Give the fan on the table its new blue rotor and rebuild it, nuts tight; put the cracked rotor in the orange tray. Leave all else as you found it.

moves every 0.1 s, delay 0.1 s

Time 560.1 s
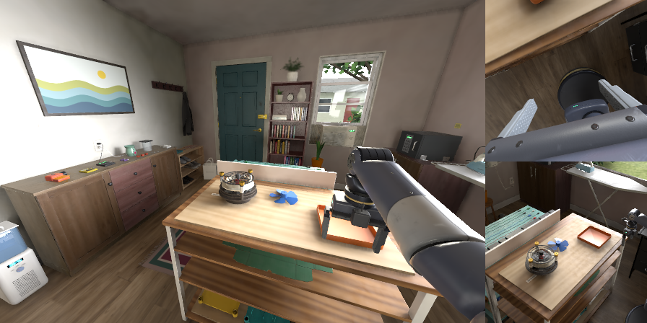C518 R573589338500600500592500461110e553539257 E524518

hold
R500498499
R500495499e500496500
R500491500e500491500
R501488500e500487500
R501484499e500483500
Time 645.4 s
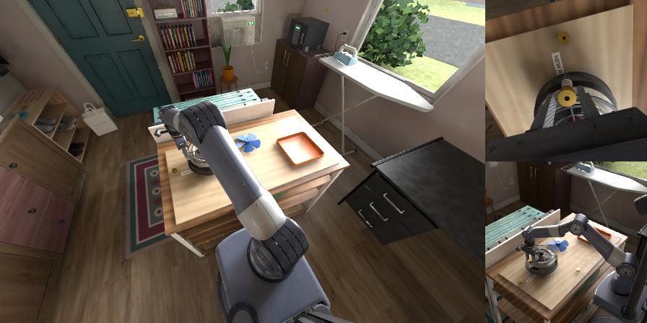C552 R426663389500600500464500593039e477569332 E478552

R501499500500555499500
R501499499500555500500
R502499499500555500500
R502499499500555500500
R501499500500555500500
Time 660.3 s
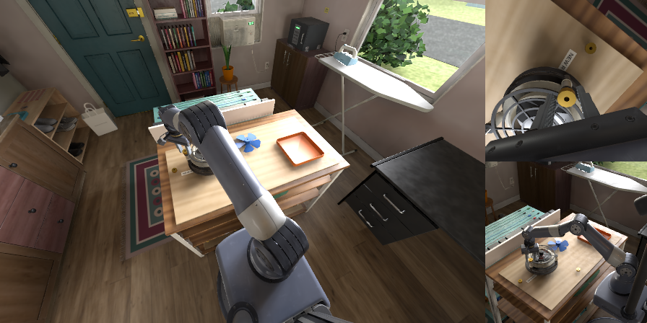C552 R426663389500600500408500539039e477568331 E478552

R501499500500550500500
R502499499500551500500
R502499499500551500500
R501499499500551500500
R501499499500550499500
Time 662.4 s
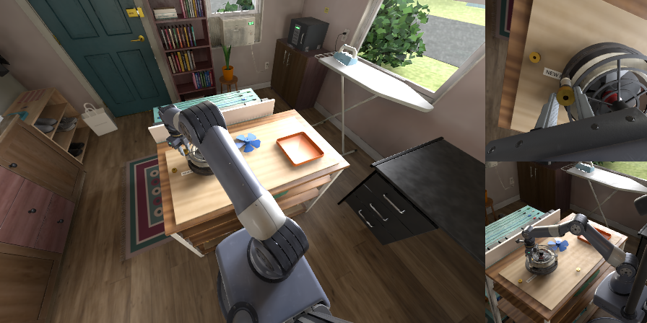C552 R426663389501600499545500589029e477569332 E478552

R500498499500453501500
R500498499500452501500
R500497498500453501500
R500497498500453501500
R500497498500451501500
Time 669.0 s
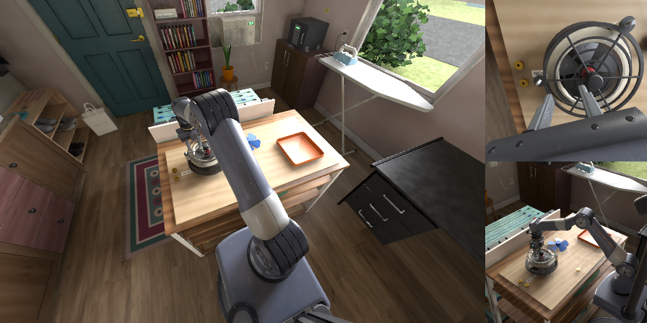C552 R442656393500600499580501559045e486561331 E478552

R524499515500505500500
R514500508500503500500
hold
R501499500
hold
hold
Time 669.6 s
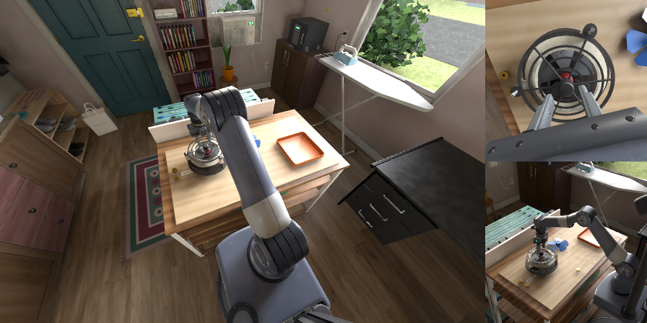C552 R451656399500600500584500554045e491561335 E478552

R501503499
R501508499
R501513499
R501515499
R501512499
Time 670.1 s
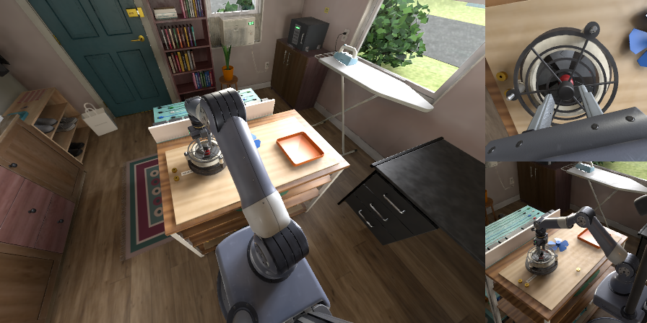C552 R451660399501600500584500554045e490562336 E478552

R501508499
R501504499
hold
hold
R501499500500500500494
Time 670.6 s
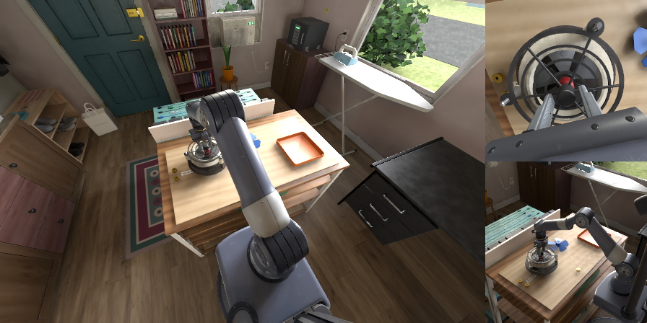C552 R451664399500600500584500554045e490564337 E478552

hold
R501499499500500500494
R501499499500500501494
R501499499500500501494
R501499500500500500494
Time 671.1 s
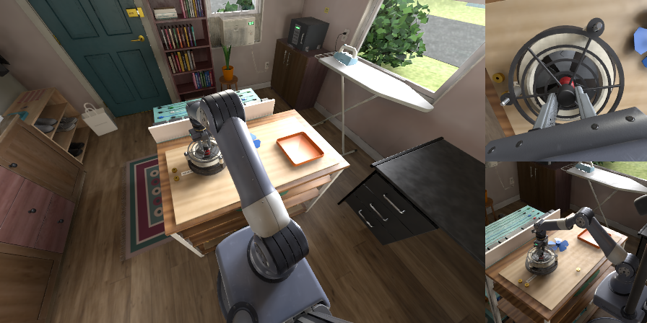C552 R451664399500600500584500554030e490564337 E478552

R501499500500500500494
hold
hold
R501499499501500500494
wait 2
R501494499
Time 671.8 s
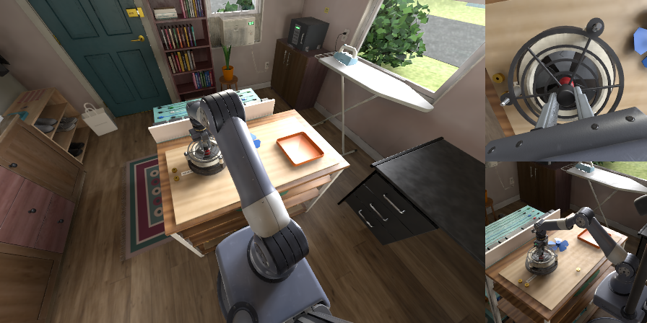C552 R451664399500600500584500553029e490564337 E478552

R501488499
R501481499500500500500
R501477500
R503477500
R507481499500501500500
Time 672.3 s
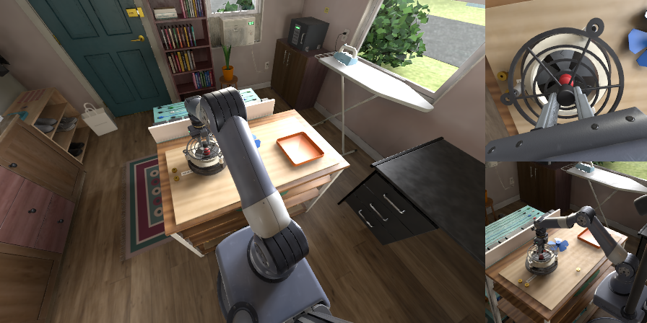C552 R451657399500600500584500554028e491561335 E478552

R520486496500504500500
R534491494500506500500
R545495492500508500500
R552499491500510500500
R555500491500510500500
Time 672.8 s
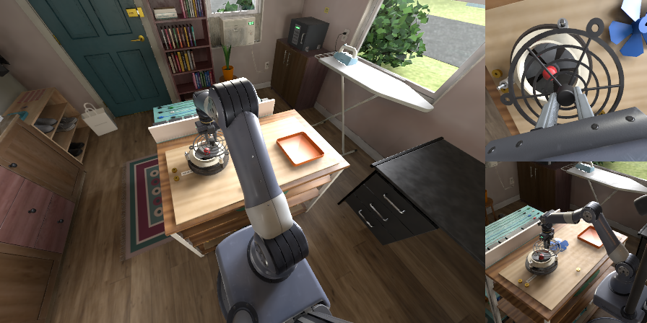C552 R461651398500600500588500548028e499553331 E478552

R555500491500510500500
R555500490500511500500
R555500490500511500500
R554500491500510499500
R553503491500510499500
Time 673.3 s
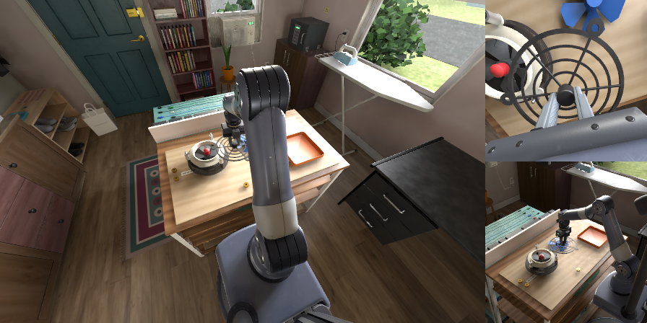C552 R493652393499600500596501528028e513545327 E478552

R551509491500510500500
R547516491500510500500
R544524492500510500500
R542531492500510500500
R539534493500510499500
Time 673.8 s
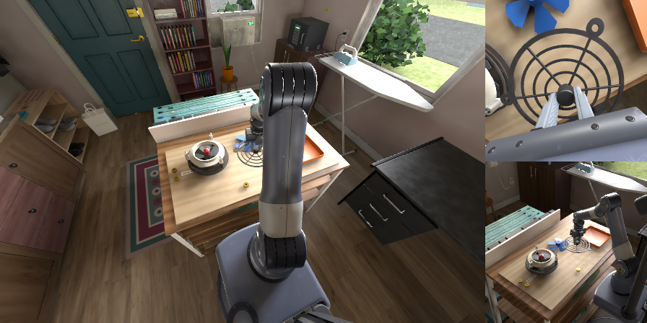C552 R520660389500600500600500509028e525544327 E478552

R538536493500510499500
R533537494500509500500
R527538494500507500500
R516537496500504500500
R507535498500502500500
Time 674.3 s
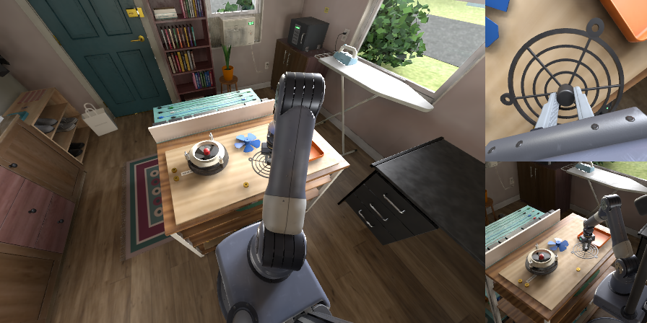C552 R539681386500600500600500492028e534554338 E478552

R502527499
R501520499
R500511499
R500505499
hold
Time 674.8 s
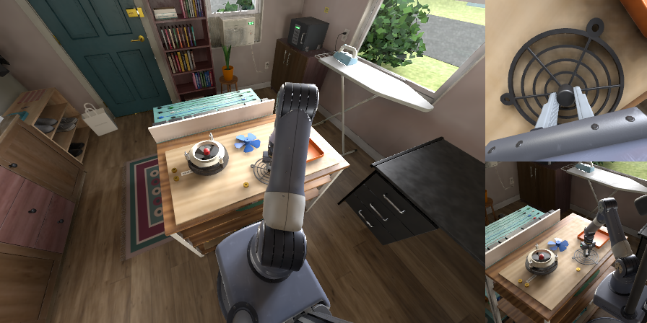C552 R541695386500600500599500490028e537563345 E478552

hold
hold
R500499499
hold
hold
R500500499
hold
R500501499
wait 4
R500500500
R500500500500500500516
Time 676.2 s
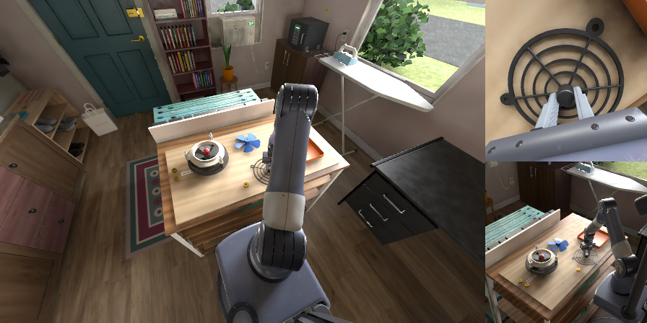C552 R541696386500600500599500490028e537563346 E478552

hold
R500500499
hold
R500498499
R500490499
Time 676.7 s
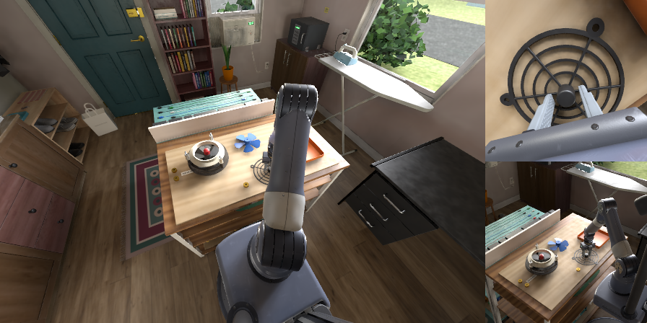C552 R541696386500600500599500490044e537563346 E478552

R499480499500500500494
R495469499500499500500
R488462499500497500500
R476461499500493500496
R464464499500490500500
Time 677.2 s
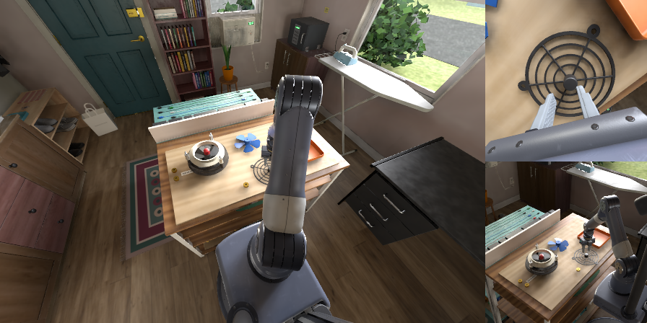C552 R537681386500600500600500493035e534555339 E478552

R458467498500489500500
R456468498500489500500
R455468498500489500500
R455469499499489501500
R453473499499488501500
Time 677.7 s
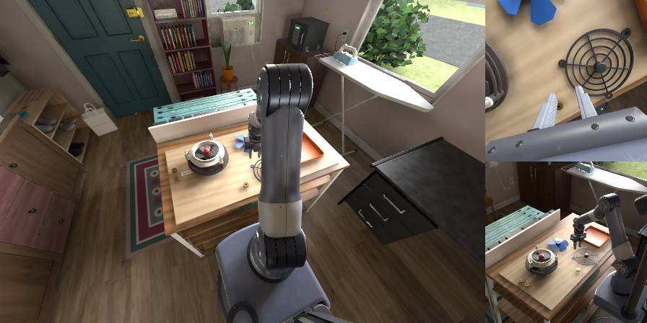C552 R514664385501600500599499514034e522545328 E478552

R452480498500488500500
R449487498500488500500
R447493498500488501500
R448498498500489501500
R452499498500490501500
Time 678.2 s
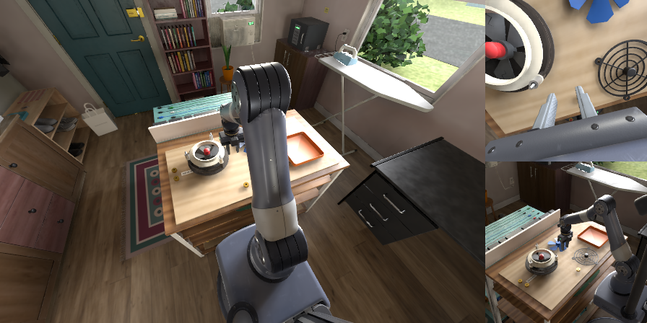C552 R486656384500600500593500536034e510543323 E478552

R463499499500492500500
R478500499500495500500
R490500499
hold
hold
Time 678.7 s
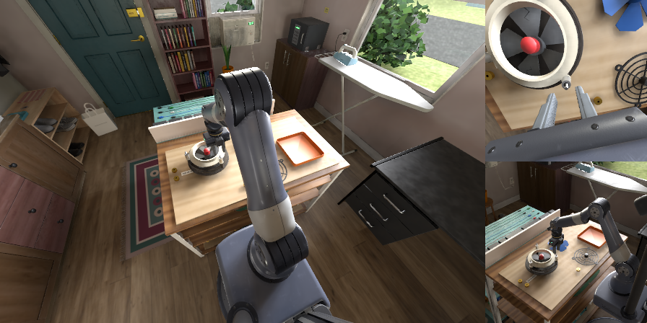C552 R472656383501600500589499545034e502546324 E478552

R502499500
hold
hold
R501504499
R501510499
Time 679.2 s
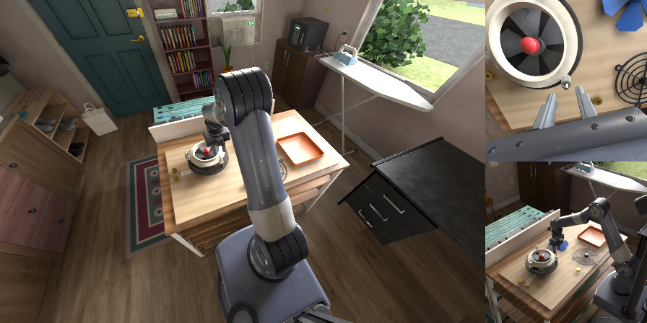C552 R472656384500600500589500545034e503546324 E478552

R501515500
R501517500
R501519499
R501518499
R501514499
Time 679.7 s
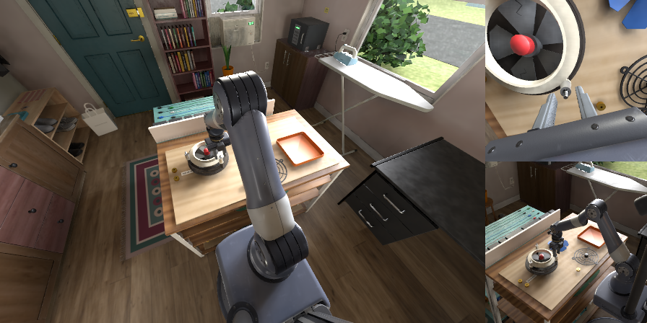C552 R472665383500600500589500545034e501549327 E478552

R501510499
R500505499
hold
hold
R501499500500500501496
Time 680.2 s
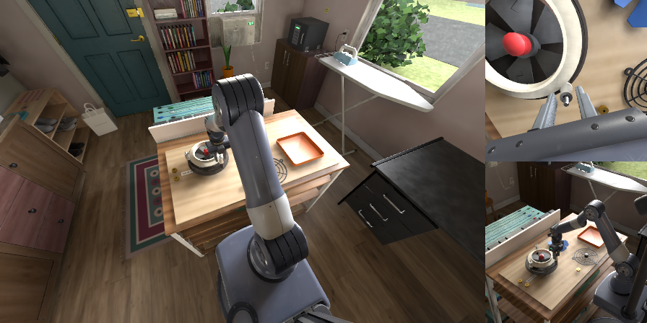C552 R472669383500600500589500545034e500551329 E478552

hold
R501499499500500500496
R501499499500500500496
hold
R501499500500500500496
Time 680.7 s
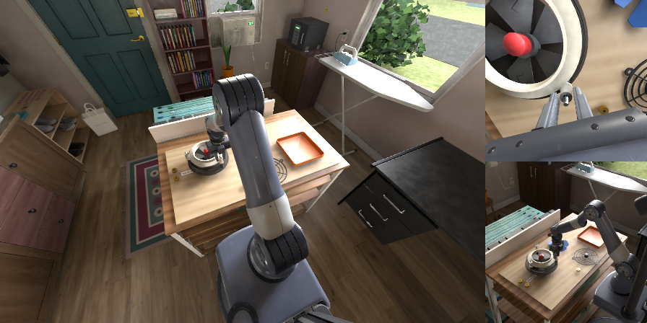C552 R472669383500600500589500545026e500551330 E478552

hold
R501500499500500500496
hold
R501500499500500500496
hold
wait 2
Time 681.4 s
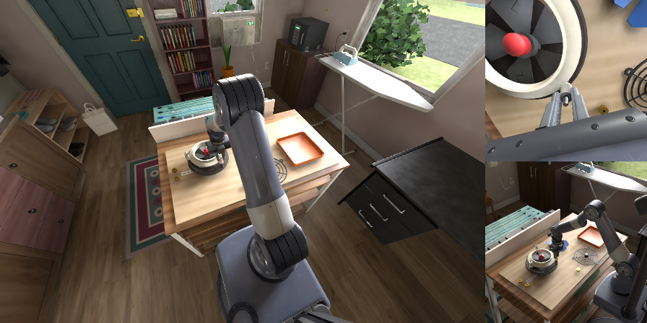C552 R472669384500600500589500545019e500551330 E478552

hold
R501494499
R501488499
R501480499
R501475500
R501473500
R501473499
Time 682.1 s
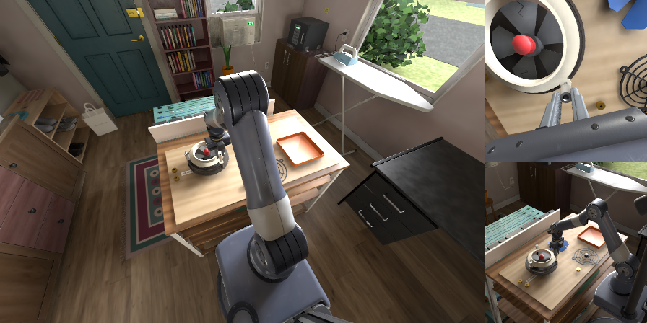C552 R472661383500600499589500545019e502548326 E478552

R501476497
R501479494
R504485483500499500500
R508492470500498500500
R511497458500497500500
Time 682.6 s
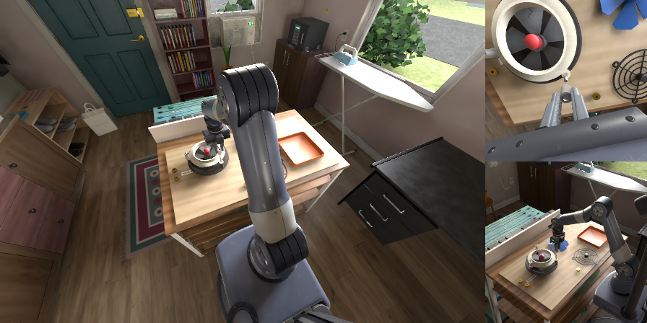C552 R473650380500600500589500546019e505542319 E478552

R513502452500497500500
R512509456500498500500
R509517467500498500500
R505526481
R502534492
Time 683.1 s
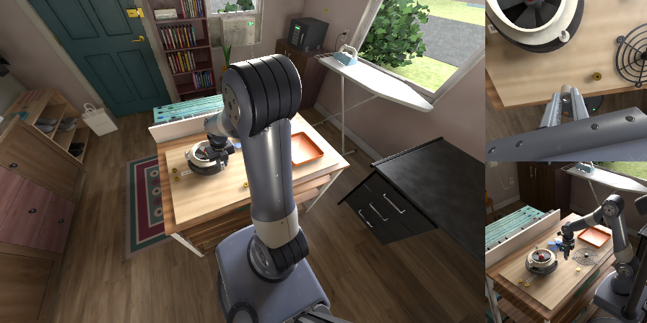C552 R479653359500600500587500550019e509535307 E478552

R501538498
R501539500
R501539500500500500500
R501539500
R501538499
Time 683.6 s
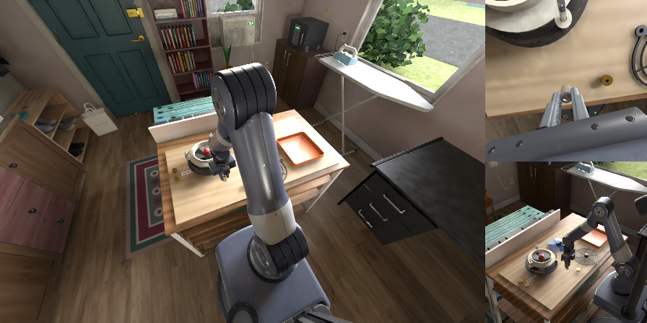C552 R479674356500600500586500550019e502543319 E478552

R501537499
R501530500
R500520500
R500511500
R501506499
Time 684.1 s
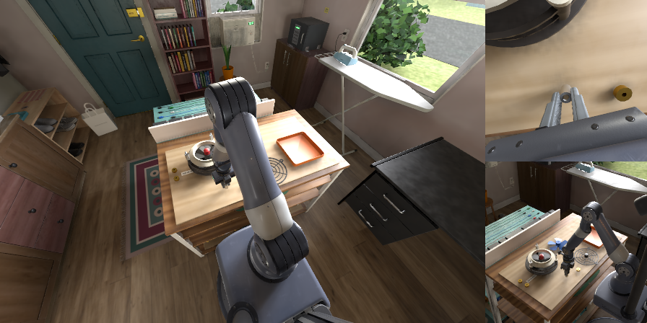C552 R479691356500600500586500550019e495554330 E478552

hold
R501500499
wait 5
R500500500
hold
hold
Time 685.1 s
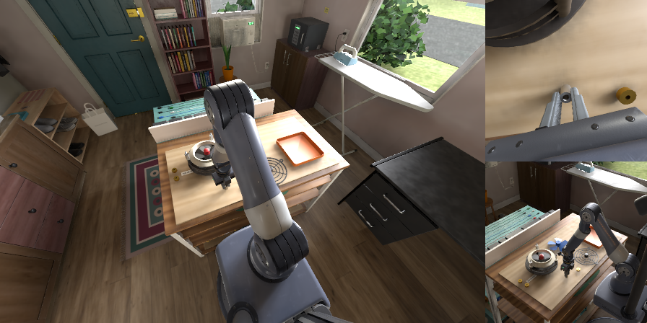C552 R479693356500600500586500550019e495555331 E478552

hold
hold
R501501500
R501502500
R501503500
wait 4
R501502500
R501501500500500500516
hold
hold
R500499499
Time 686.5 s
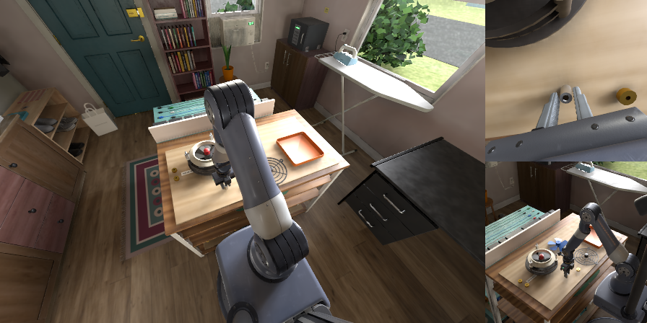C552 R479693356500600500586500550031e495555331 E478552

R500497499
R501490499
R501480500
R501466500
R501457500
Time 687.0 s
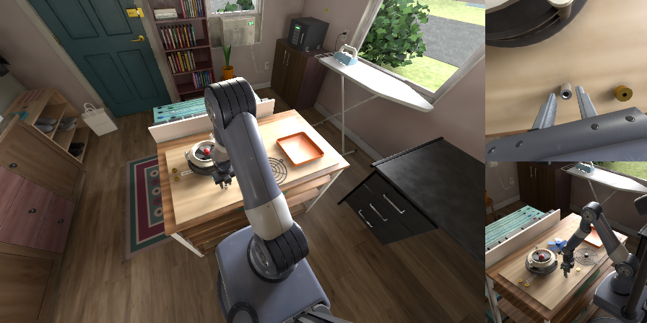C552 R479690356500600500586500550035e496552329 E478552

R501454499
R500455499
R499456501
R498459506
R495469518
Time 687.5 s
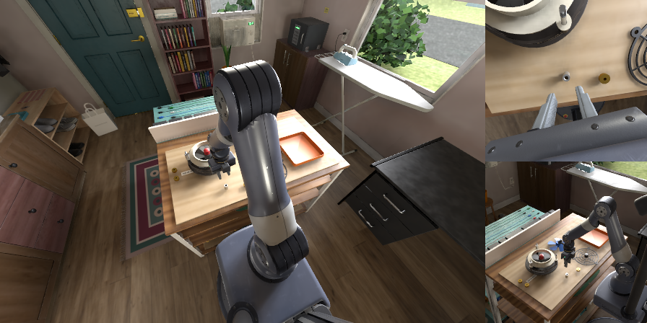C552 R479665357500600500586500550035e505539313 E478552

R490481531500501500500
R485492543500502500500
R483498551
R483501554500502500500
R483500553
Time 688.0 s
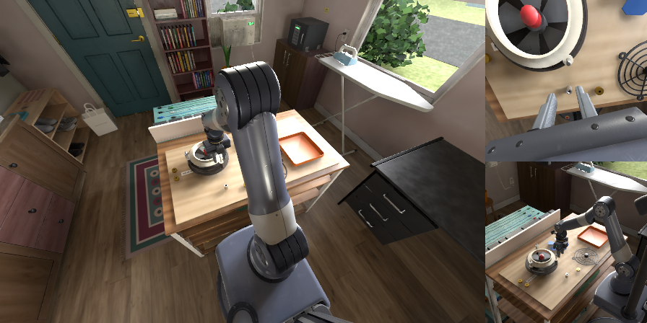C552 R473656372500600500587500549035e503542319 E478552

R482500552500501500500
R482500553500502501500
R482500553501502501500
R482499553
R483499550501501500500
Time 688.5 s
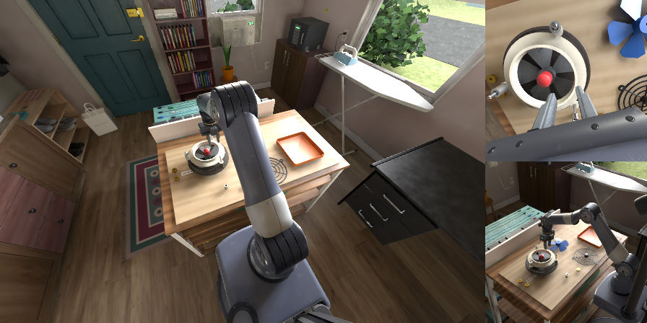C552 R462656404500600499589500546035e496560337 E478552

R485499546501502500500
R488499536
R492498524
R496498513
hold
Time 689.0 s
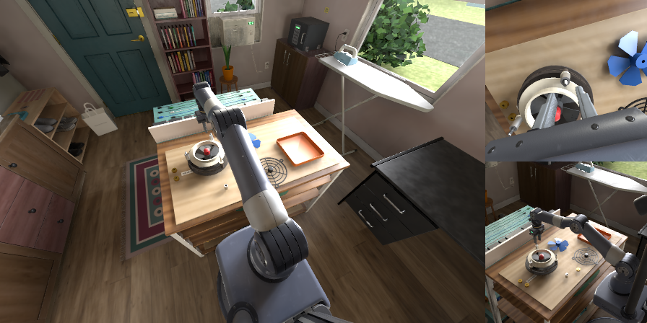C552 R455656424501600499590500544035e491585350 E478552

hold
hold
R501504499
R501510499
R501515499
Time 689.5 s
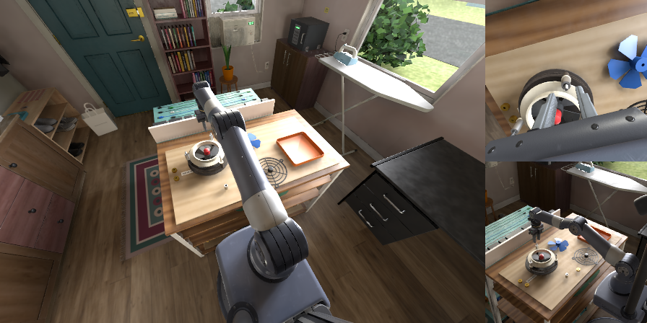C552 R454656426500600500590500544035e491587351 E478552

R501517499
R501518499
R500517500
R501514499
R501510499
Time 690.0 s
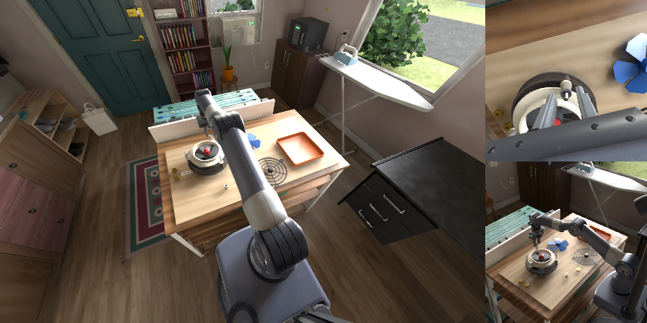C552 R454666426500600500590500544035e490590352 E478552

R501504499
hold
hold
R501499500500501500496
hold
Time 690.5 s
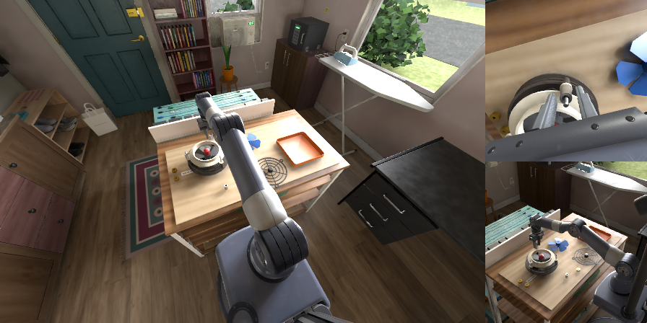C552 R454669426500600500590500544035e490591352 E478552

R501499499500500500496
R501499499500500500496
R500499499
R500499499500500500496
R501499499
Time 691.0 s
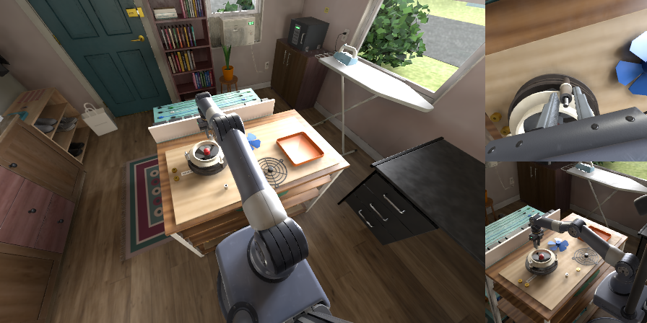C552 R454669426500600500590500543027e490591352 E478552

R501499499500500501496
hold
R501499499500500500496
hold
hold
hold
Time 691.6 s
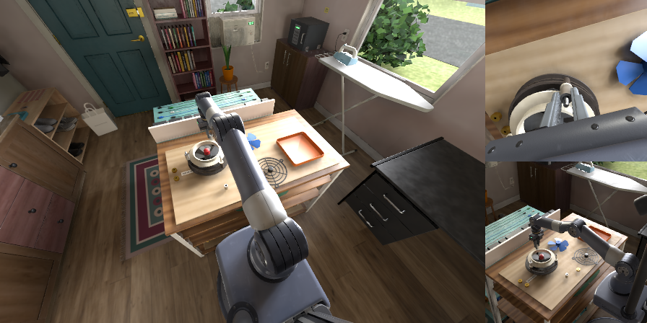C552 R454669426500600500590500543019e490591352 E478552

hold
R501493499
R501487499
R501480500
R501475500
R501472499
R501473499
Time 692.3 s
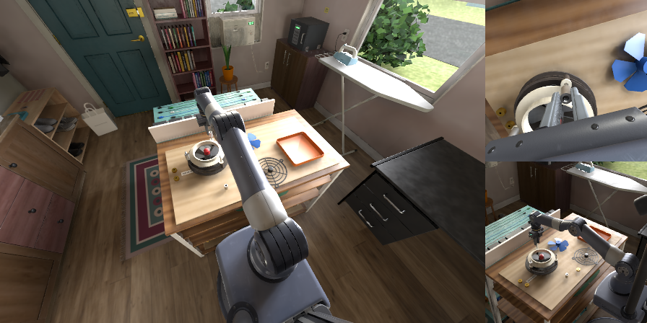C552 R454662426500600500590500543019e491588351 E478552

R503476498
R508479495
R519485489500503500500
R531492482500505500500
R541496475500506500500
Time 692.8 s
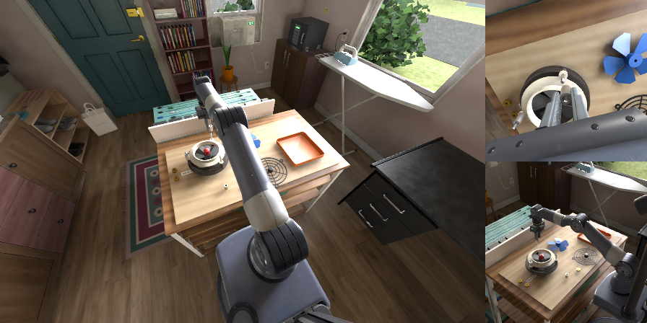C552 R457650424500600500591500542019e493579348 E478552

R546499472500507500500
R548501471500507500500
R548502470500507500500
R549502470499507499500
R547502472499507499500
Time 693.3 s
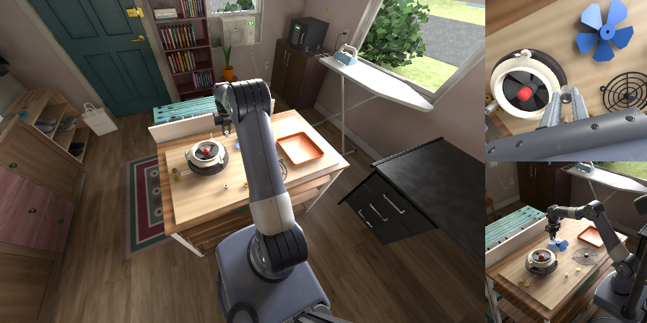C552 R482650410499600501595500530019e507556337 E478552

R541507475500506500500
R533513479500505500500
R520523488
R509532495
R503539498500501500500
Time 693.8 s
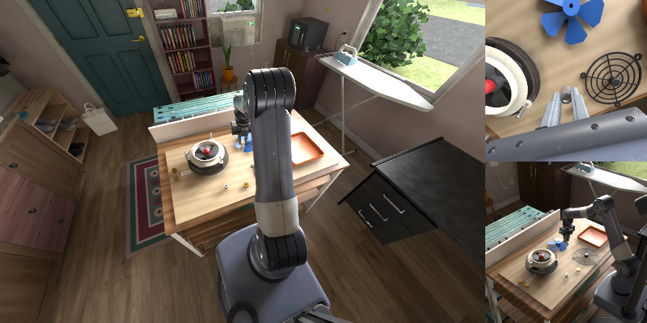C552 R501655400500600500598500520019e516549332 E478552

R501539499
R500539499500500500500
R500539499
R500540499
R500536499
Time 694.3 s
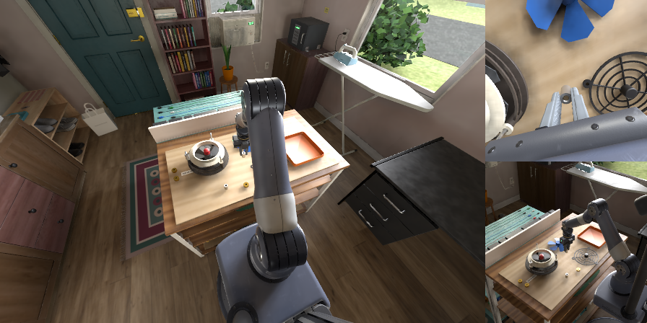C552 R502678399500600499598500520019e514559342 E478552

R501529499
R501520499
R501513499
R500506499
R500502499
